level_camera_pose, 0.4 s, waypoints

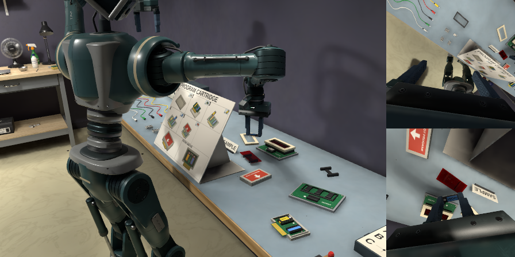R 210 477 1201, -1 100 0, -91 -1 42, 35. L -200 102 1517, 0 100 0, 76 0 -66, 110. Base. Camera 585, -2 35 94, 100 5 0
R553619550499600500409499542035 L450526629500600500576500434110 B500500500

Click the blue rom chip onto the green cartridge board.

R562620509498600500401498511001
